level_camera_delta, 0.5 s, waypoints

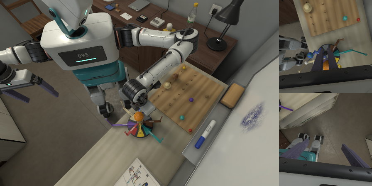R -494 511 262, 0 100 0, -98 0 -19, 128. L 7 606 231, 16 98 13, 63 0 -77, 15. Base. Camera 785, -4 88 47, 100 5 0

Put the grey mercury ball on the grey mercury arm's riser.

R500500500499500500500 L500500500500501500511 B500500500
